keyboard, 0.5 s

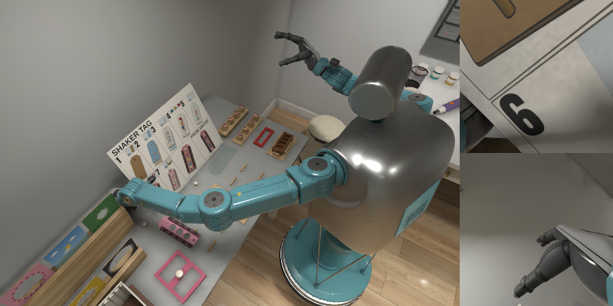R 173 552 885, -100 -5 -7, -5 -33 94, 96, tips 15 -12 123, 21 106 124, 4 106 125. L -392 969 506, -2 100 0, 94 2 -35, 15, tips 17 -26 107, 17 -68 107, 6 -44 74. Base. Camera 975, 0 79 62, 100 0 0

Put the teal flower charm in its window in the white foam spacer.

L> f9 w1 x1
